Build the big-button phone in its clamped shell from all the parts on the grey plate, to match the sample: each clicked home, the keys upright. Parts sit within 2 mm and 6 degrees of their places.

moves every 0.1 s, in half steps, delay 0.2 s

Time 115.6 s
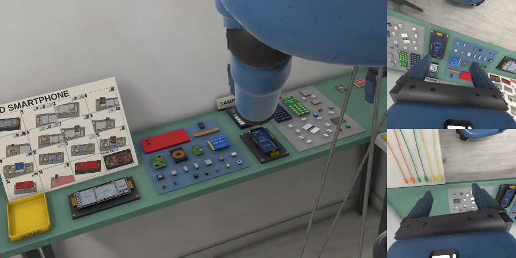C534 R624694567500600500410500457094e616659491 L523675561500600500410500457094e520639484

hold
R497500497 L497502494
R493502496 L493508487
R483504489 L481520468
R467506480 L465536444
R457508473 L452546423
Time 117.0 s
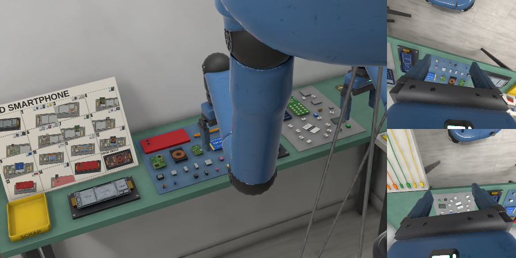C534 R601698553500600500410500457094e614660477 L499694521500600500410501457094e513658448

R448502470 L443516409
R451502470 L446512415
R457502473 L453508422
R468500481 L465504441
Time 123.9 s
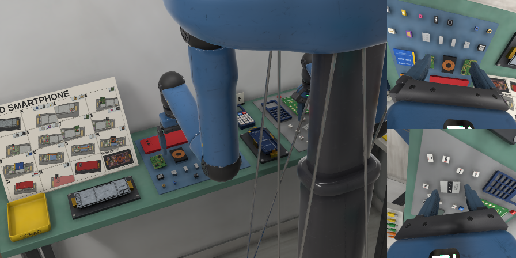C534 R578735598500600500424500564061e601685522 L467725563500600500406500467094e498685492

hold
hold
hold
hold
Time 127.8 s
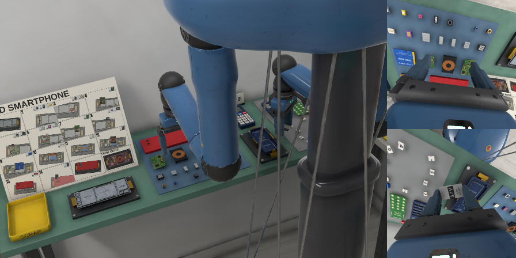C534 R551729582500600500451500413051e605685524 L467725563500600500406500467094e498685492

R456514474499412501500
R464520480499430501500
R478522488500456500500
R491520495500480500500
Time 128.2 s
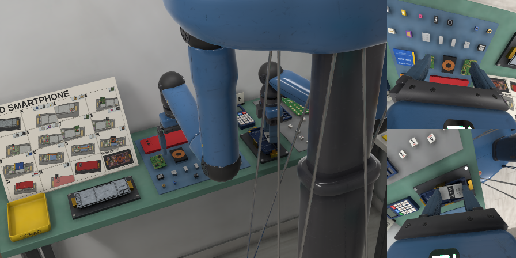C534 R540731576500600500520500402051e603685527 L467725563500600500406500467094e498685492

R496512499
hold
hold
hold
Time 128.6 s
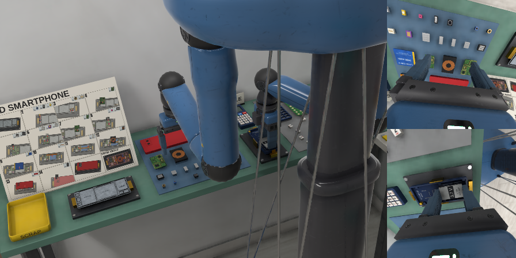C534 R538735575500600500534500406051e602685528 L467725563500600500406500467094e498685492

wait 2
R501502501500502500500
R501506501
R500508500
R500512500
R500514500
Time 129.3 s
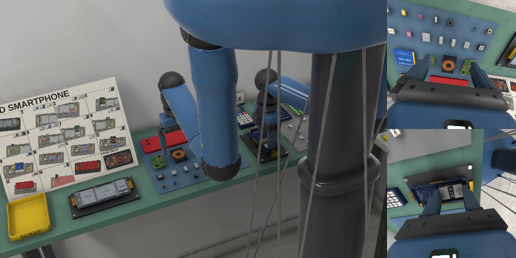C534 R538735575500600500533500406051e602685528 L467725563500600500406500467094e498685492

hold
hold
hold
R501504501
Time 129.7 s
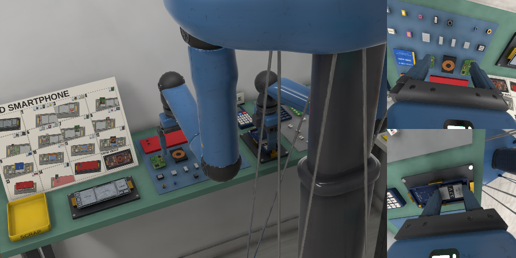C534 R538737575500600500533500406051e602685528 L467725563500600500406500467094e498685492

R501502501500500500515
R501500501500500500504 L500498500
hold
hold
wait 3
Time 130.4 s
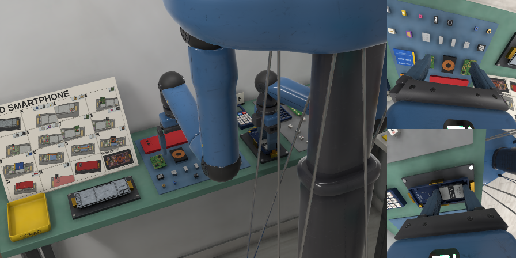C534 R538737575500600500533500406055e602685528 L467724563500600500406500467094e498685492

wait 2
R501492499
R500486500
R495490514
R489496529
R488498533
